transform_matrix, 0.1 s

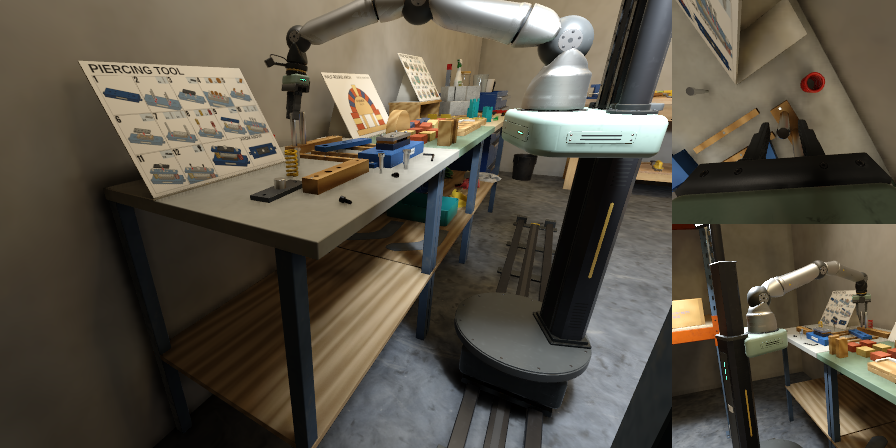R 784 -49 945, 13 12 -98, 66 -75 0, 40. Base. Camera 429 1035 1020, 18 -91 -38, -98 -19 -3
matrix: 0.740 0.659 0.129 0.784 0.649 -0.752 0.117 -0.049 0.175 -0.003 -0.985 0.945; gripper: 0.040
base: 0.000 0.000 0.000

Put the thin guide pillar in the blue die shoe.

matrix: 0.740 0.660 0.131 0.784 0.649 -0.752 0.117 -0.048 0.175 -0.001 -0.984 0.942
